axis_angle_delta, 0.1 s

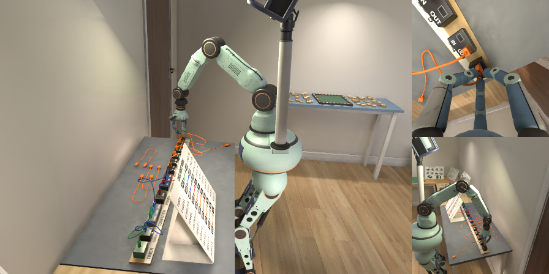R 461 -203 89, 0 0 -100, 50 -87 0, 13, tips 0 -14 146, 13 7 147, -13 7 147. Base. Camera 184 1525 843, 6 -91 -41, -100 -9 4

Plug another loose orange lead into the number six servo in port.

position: 0.0 0.0 -0.4; gripper: 0.5; thumb: 0.0 0.3 -0.1; index: -0.4 -0.2 -0.2; middle: 0.3 -0.2 -0.2
base: 0.0 0.0 0.0
